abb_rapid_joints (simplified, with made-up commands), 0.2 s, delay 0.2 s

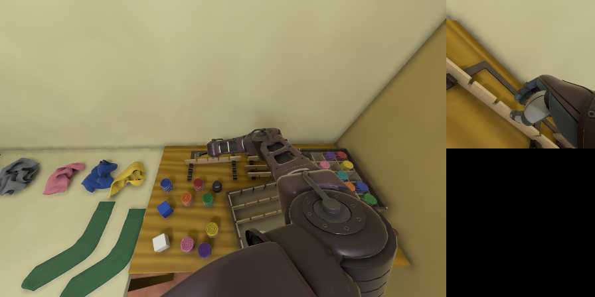R joints 58 35 -100 63 29 -46 94, 576 -252 900, 0 0 -100, 89 -45 0, 20, tips 13 24 105, 20 56 105, 6 56 105, -8 34 55, -18 33 50. Torso joints 867. Base. Camera 116 -42 1587, 53 -32 -78, -52 -85 0
MoveAbsJ [58.4,34.9,-99.8,63.4,28.9,-45.6,93.8], v10, fine, tool0;
g_MoveTo 19.6;
Set_thumb [12.7,23.5,104.6];
Set_index [20.5,55.5,105.2];
Set_middle [5.9,55.8,105.0];
Set_ring [-8.1,33.9,55.1];
Set_little [-18.2,33.3,49.7];
Set_torso [866.7];
Set_base [0.0,0.0,0.0];

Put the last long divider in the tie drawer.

MoveAbsJ [54.6,30.2,-99.3,54.0,27.1,-41.1,94.1], v200, fine, tool0;
g_MoveTo 9.7;
Set_thumb [12.7,28.5,104.6];
Set_index [19.5,50.5,105.2];
Set_middle [4.9,50.8,105.0];
Set_ring [-8.2,33.4,55.3];
Set_little [-17.5,33.0,50.5];
Set_base [-0.2,0.1,0.0];
